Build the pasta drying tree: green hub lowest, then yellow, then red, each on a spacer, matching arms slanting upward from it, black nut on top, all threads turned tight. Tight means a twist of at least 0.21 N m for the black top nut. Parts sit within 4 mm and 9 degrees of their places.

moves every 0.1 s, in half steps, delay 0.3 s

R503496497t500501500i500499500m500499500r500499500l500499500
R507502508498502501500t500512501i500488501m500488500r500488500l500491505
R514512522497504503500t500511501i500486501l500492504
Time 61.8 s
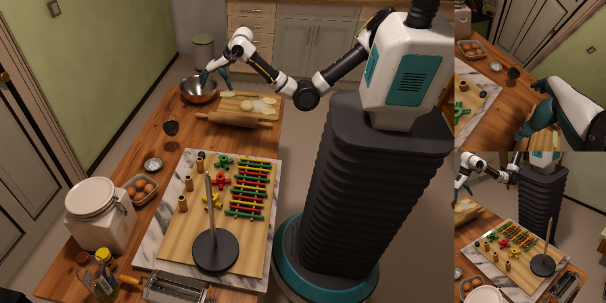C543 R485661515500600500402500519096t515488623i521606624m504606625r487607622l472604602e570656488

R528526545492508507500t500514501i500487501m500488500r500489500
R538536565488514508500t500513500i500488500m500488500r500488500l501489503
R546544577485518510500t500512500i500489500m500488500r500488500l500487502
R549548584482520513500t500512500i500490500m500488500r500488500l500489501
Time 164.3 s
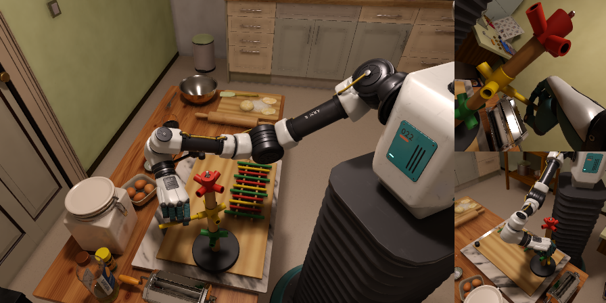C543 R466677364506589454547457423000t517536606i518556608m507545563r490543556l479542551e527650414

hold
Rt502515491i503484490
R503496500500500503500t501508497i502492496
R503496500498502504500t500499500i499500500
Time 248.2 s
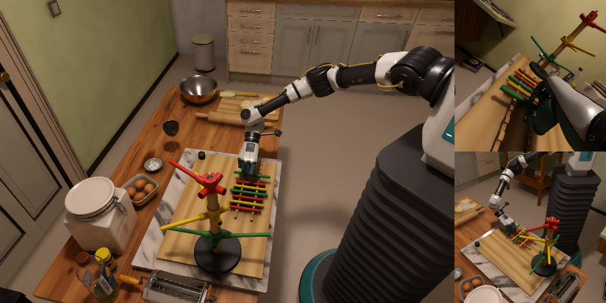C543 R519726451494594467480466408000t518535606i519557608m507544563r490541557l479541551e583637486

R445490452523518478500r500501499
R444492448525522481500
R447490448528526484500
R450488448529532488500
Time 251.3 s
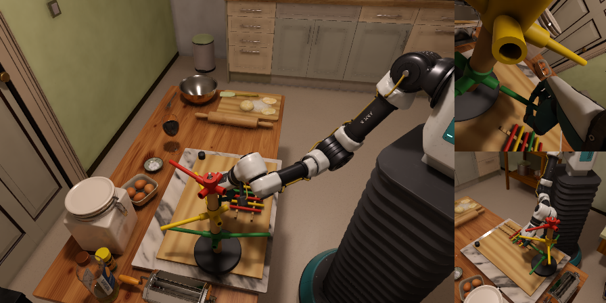C543 R490706405502599515401500512000t517535606i519557608m507545563r490543555l478542550e586673428

R502496493
R502498487498500501500
R501500486
R502500487
R501498486
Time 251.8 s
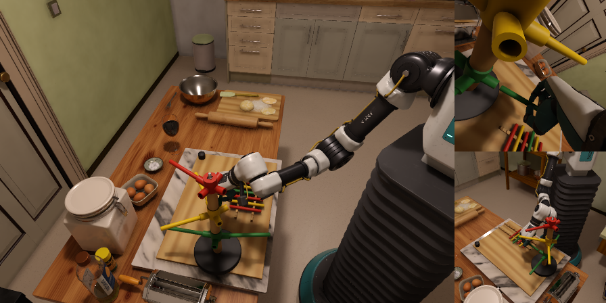C543 R490706405501599515401500512000t517535606i519557608m507545563r490543555l478542550e586673428

R502498487
R501498492
hold
hold
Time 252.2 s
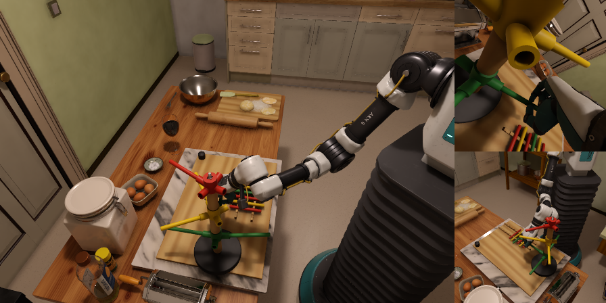C543 R490707403501599515401499512000t517535606i519557608m507545563r490543555l478542550e586673425

R502496496
hold
Rt503509496i502490493m500500501r500500501l500499501
Rt503514493i503485490
R503498492502498509500t504516491i504484488
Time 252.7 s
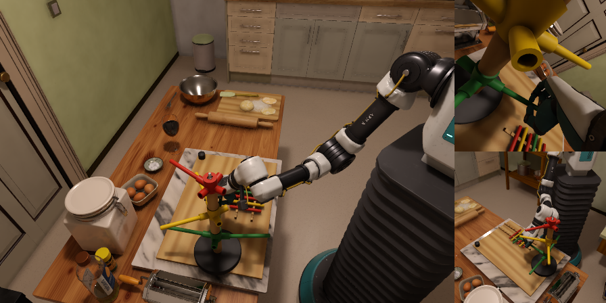C543 R490707402501599515401499512000t517535606i519557608m507545563r490543555l478542550e586673424

R504498483507492523500i504483488m500500499
R506500479510490539500l501501500
R504500478509488550500r500500499
R506500479506488556500
R504502478504490557500
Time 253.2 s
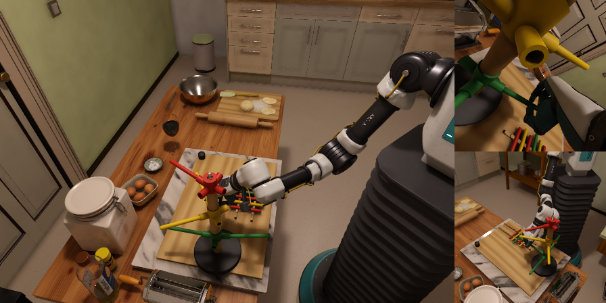C543 R490707401494598517401492510000t517536606i518557608m507545564r490543556l478541551e589674424

R504504478503490553500
R504504478504488547500
R501502480
R498502486499500493500
